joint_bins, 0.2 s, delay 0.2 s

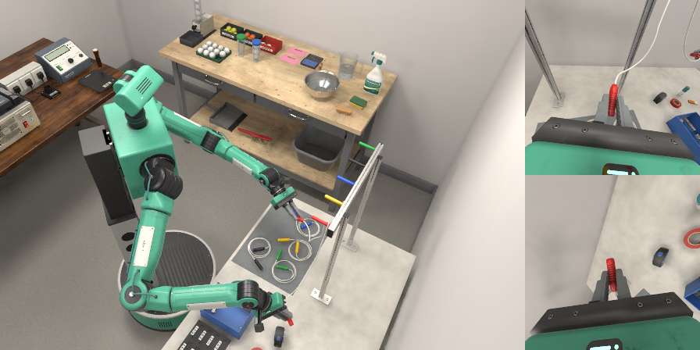R joints 124 129 -113 104 -114 57 85, 332 -798 304, 58 -31 -75, -74 18 -65, 14. L joints 53 -18 -68 62 -131 33 -6, 572 -414 282, 26 -87 -42, -96 -29 2, 14. Torso joints 756. Camera -19 -1276 1723, 29 59 -75, 91 -41 3

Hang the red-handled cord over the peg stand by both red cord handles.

142 121 99 127 113 120 160 0 128 128 114 125 137 112 127 0 128
